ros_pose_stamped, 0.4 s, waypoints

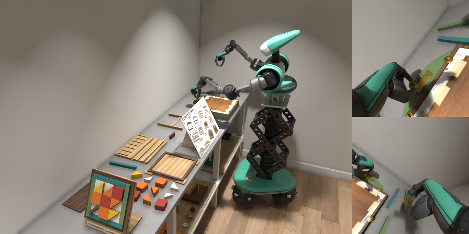R 531 -236 352, 0 0 -100, 100 1 0, 17, tips 15 29 124, 24 62 125, 6 62 125, -10 43 56, -22 42 51. L 657 10 104, 0 0 -100, -92 39 0, 9, tips 16 -31 124, 16 -64 125, 7 -45 63, -10 -43 56, -22 -42 51. Base. Camera -218 2324 1089, 38 -82 -43, -91 -42 0
right_pose: {position: {x: 0.5307, y: -0.2358, z: 0.3522}, orientation: {x: 0.704, y: 0.710, z: -0.001, w: 0.001}}
right_gripper: {position: 0.0173}
right_thumb: {thumb_x: 0.0146, thumb_y: 0.0294, thumb_z: 0.1243}
right_index: {index_x: 0.0236, index_y: 0.0619, index_z: 0.1253}
right_middle: {middle_x: 0.0061, middle_y: 0.0616, middle_z: 0.1247}
right_ring: {ring_x: -0.0104, ring_y: 0.0430, ring_z: 0.0561}
right_little: {little_x: -0.0221, little_y: 0.0416, little_z: 0.0509}
left_pose: {position: {x: 0.6569, y: 0.0098, z: 0.1043}, orientation: {x: 0.553, y: -0.833, z: 0.002, w: 0.001}}
left_gripper: {position: 0.0088}
left_thumb: {thumb_x: 0.0159, thumb_y: -0.0305, thumb_z: 0.1240}
left_index: {index_x: 0.0157, index_y: -0.0638, index_z: 0.1249}
left_middle: {middle_x: 0.0067, middle_y: -0.0448, middle_z: 0.0630}
left_ring: {ring_x: -0.0101, ring_y: -0.0433, ring_z: 0.0556}
left_little: {little_x: -0.0220, little_y: -0.0422, little_z: 0.0510}
base: {forward: 0.0000, left: 0.0000, turn_left: 0.000}

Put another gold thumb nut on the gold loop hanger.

right_pose: {position: {x: 0.5305, y: -0.2357, z: 0.3524}, orientation: {x: 0.703, y: 0.711, z: 0.001, w: -0.004}}
right_gripper: {position: 0.0027}
right_thumb: {thumb_x: 0.0160, thumb_y: 0.0406, thumb_z: 0.1213}
right_index: {index_x: 0.0221, index_y: 0.0542, index_z: 0.1226}
right_middle: {middle_x: 0.0059, middle_y: 0.0572, middle_z: 0.1223}
right_ring: {ring_x: -0.0098, ring_y: 0.0418, ring_z: 0.0564}
right_little: {little_x: -0.0214, little_y: 0.0407, little_z: 0.0514}
left_pose: {position: {x: 0.6569, y: 0.0101, z: 0.1032}, orientation: {x: 0.553, y: -0.833, z: 0.004, w: 0.000}}
left_gripper: {position: 0.0000}
left_thumb: {thumb_x: 0.0167, thumb_y: -0.0405, thumb_z: 0.1211}
left_index: {index_x: 0.0167, index_y: -0.0528, index_z: 0.1219}
left_ring: {ring_x: -0.0103, ring_y: -0.0436, ring_z: 0.0554}
left_little: {little_x: -0.0211, little_y: -0.0410, little_z: 0.0522}
base: {forward: -0.0001, left: -0.0003, turn_left: 0.000}
